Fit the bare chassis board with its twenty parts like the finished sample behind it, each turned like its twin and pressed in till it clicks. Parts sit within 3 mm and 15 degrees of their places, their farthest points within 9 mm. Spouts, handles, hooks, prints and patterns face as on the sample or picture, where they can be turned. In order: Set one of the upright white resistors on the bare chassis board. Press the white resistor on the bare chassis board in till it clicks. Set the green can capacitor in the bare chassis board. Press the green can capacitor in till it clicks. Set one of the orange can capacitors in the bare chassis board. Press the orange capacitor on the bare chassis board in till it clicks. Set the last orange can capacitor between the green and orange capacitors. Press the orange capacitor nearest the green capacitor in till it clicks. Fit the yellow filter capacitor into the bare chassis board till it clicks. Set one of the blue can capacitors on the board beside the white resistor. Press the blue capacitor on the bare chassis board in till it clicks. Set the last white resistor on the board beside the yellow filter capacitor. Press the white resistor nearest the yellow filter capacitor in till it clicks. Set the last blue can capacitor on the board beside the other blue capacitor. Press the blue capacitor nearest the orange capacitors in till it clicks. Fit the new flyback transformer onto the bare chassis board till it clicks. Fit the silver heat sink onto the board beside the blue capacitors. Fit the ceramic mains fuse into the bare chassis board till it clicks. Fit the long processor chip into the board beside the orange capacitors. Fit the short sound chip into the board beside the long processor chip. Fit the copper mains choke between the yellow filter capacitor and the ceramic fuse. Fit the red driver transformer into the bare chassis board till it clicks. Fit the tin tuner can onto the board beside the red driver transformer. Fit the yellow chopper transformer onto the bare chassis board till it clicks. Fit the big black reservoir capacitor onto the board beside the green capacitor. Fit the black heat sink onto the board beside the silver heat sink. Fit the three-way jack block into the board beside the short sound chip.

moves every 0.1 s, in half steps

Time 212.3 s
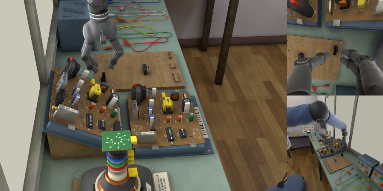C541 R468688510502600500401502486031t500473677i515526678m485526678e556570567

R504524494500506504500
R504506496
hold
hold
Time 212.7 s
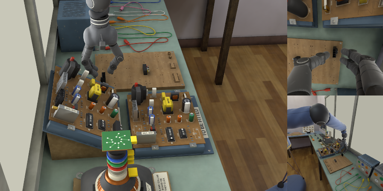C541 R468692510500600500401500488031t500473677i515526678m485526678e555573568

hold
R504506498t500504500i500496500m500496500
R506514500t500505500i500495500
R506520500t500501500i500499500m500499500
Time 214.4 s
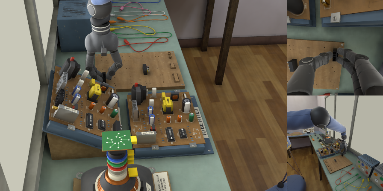C541 R469698510500600500401500488009t500482677i515514679m485514679e555577568

Rt500508497i500494497m500494497
Rt500513495i500492496m500492496
Rt500513495
Ri500491496m500491496
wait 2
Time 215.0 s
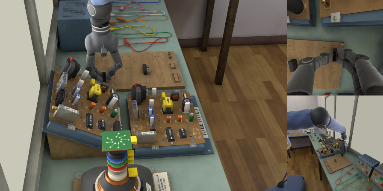C541 R469698510500600500401500488007t500484676i515514678m485514678e555577568

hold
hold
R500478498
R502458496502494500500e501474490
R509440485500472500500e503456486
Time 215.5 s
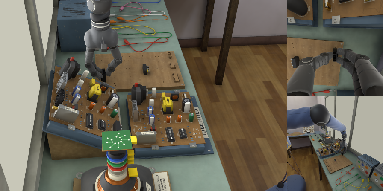C541 R469692509500600500401500483007t500484676i515514678m485514678e555573568

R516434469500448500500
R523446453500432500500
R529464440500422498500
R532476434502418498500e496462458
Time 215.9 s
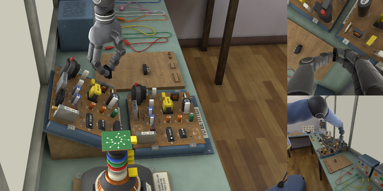C541 R473683500500600500419500441007t500484676i515514678m485514678e557563564

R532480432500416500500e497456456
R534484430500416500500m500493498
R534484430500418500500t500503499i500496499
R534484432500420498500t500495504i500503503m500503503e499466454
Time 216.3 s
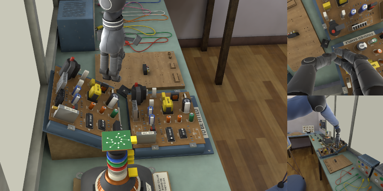C541 R481679483500600500478500402000t500493673i515506675m485506676e557553554

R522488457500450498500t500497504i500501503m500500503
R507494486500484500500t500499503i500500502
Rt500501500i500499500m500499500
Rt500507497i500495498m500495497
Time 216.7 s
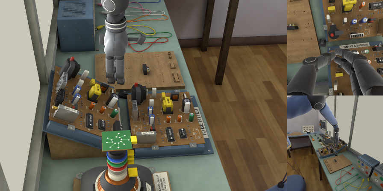C541 R483678480500600500493500400000t500491676i515507678m485507678e557549551

Rt500511495i500492497m500492496
Rt500510496i500491497m500492497
R502498500500504500500t500504497i500498498m500498498
R502498504496508498500t500488501i500513501m500512501
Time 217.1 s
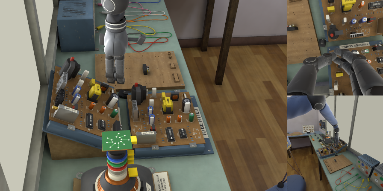C541 R483679480500600500491500400000t500493675i515506677m485506677e557549551

R505498510490520495500t500477501i500525501m500525501
R505500516485534491500t500473502i500525501m500525501
R505502522481542487500i500518501m500518501
R505502524479546485500i500509500m500509500
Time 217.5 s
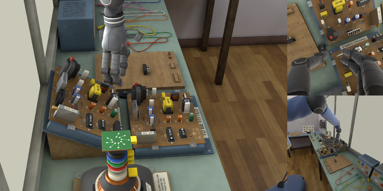C541 R484679484506599487465490407043t500466677i515532678m485532678e558556562

R507502524479548485500e514552575
R509502521479548487500e518554577
R509502521479548487500e525560585
R507502524477548485500e529564584
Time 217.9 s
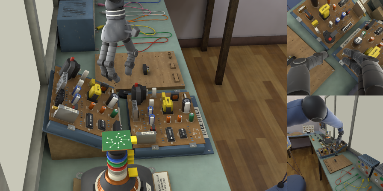C541 R485680489508595469432482429047t500465677i515534678m485534678e563567580

R507502524477548485500
R509502523479548487500
R509502521477548487500
R509502523477548485500
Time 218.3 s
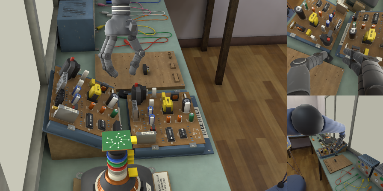C541 R487681494503587451409482462047t500465677i515534678m485534678e571581599

R509512521479544487500e546564567
R509526514483536491500
R506546506488524493500
R506566498494512496500
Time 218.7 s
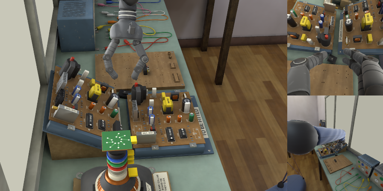C541 R488688497497581442402486486047t500465677i515534678m485534678e579594610

R502562496498506500500
R502542496
R502520498
hold
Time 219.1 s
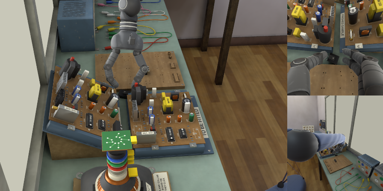C541 R488697497495581441402486489045t500465677i515532677m485534678e580601611

Ri500503501
hold
Ri500496501
hold
hold
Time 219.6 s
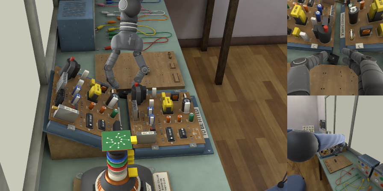C541 R488697497495581441402486488044t500465677i515528678m485534678e580602611

hold
Ri500499500
Ri500499501
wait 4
Ri500496501
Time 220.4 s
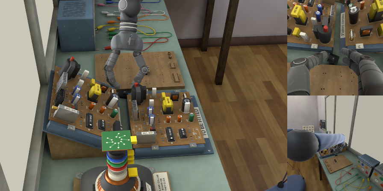C541 R488697497495581442402486488043t500465677i515527679m485534678e579602611

hold
Ri500496501
Ri500495500
Ri500494499
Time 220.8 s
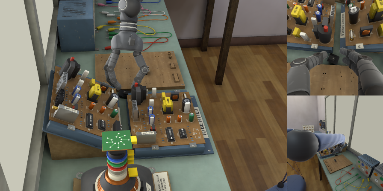C541 R488697497495581442402486488040t500465677i515522680m485534678e579602611

Ri500494499
Ri500494499
Ri500494499
Ri500494499
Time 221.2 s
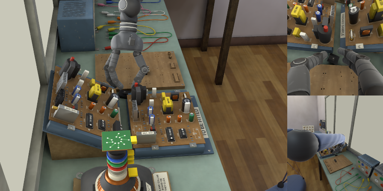C541 R488697497495581442402486488037t500465677i515515679m485534678e579602611

hold
hold
R504510498e496502498
R504520498
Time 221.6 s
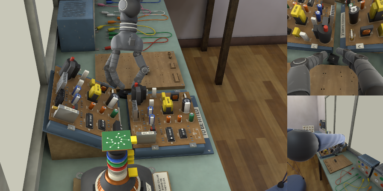C541 R488698497495581442402486488035t500465677i515511678m485534678e579601610

R504522498
R502520498
R502518500
R502512500
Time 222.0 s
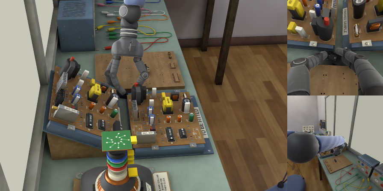C541 R488703497496581442402486488035t500465677i515511678m485534678e579604610

R502506500500500500500
R500502498
hold
R502500498
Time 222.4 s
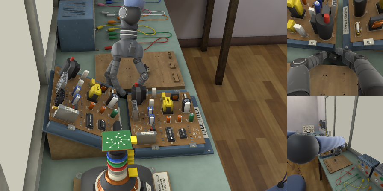C541 R488704497496581441402486488035t500465677i515511678m485534678e579605610

hold
hold
R502498498
R502496498
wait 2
Rt500504502m500496501
hold
Rt500504502m500496501
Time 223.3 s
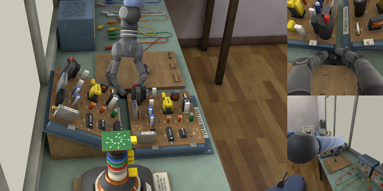C541 R488704497496581441402486488030t500468678i515511678m485531679e579605610

Rt500504502m500496501
Rt500504501m500496501
Rt500506501m500496501
Rt500507500m500496501
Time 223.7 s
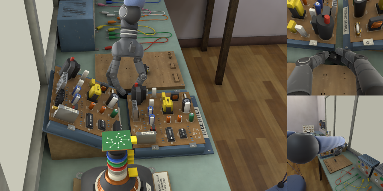C541 R488704497496581441402486488028t500470681i515511678m485530681e579605610

Rm500496501
hold
Rm500494500
Rm500493499
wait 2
R502498498
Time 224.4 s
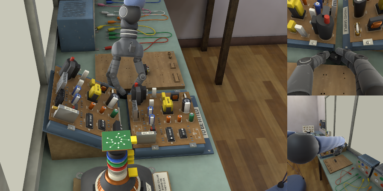C541 R488704497496581442402486488027t500471681i515511678m485531682e579605610

R502496498
R502492496
R502486496
R502482498
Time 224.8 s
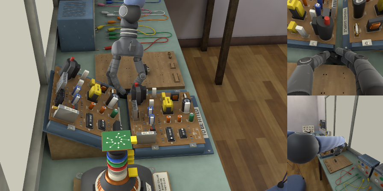C541 R488703497496581442402486488026t500472681i515511678m485531682e579604610

R502480498t500504499
R500478498t500505499
R500476500m500495500
R502478500t500506500e500488500
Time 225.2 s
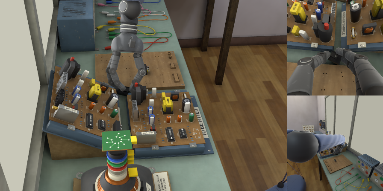C541 R488698497495581441402486488025t500473681i515511678m485531682e580602611

R502484500m500494499e500488498
R502490498m500493499
R502496498
hold
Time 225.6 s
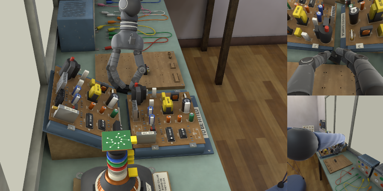C541 R488697498496581441402486488024t500474682i515511678m485531683e580600611

hold
R502496504
R507496512
R513496525
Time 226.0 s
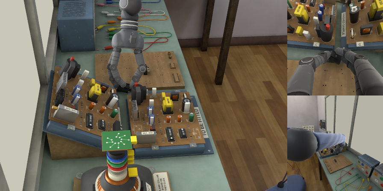C541 R489696500496581442402486488024t500474682i515511678m485531683e581600612

R522494535498500500500
R536494540496502502500
R552496537494506502500
R564496532492506502500e569514558
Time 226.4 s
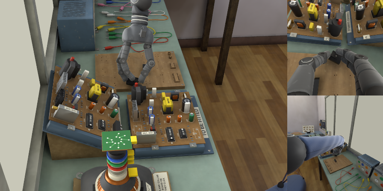C541 R498696508493579439402484492024t500474682i515511678m485531683e591602622

R570496528492506502500e569516558
R570496528492506502500e573520556
R570498526490506503500e579520553
R564500524490506503500e573516546
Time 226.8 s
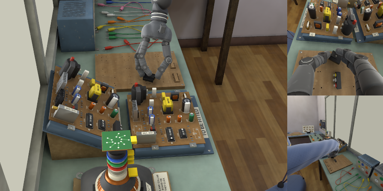C541 R513696515487575435402481498024t500474682i515511678m485531683e608605634

R555500521492506500500
R537504514
R522514507498500500500
R510508501
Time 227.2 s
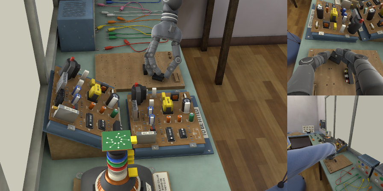C541 R520698518486573433402481500024t500474682i515511678m485531683e617607640

R504504500
hold
hold
hold
R502502498
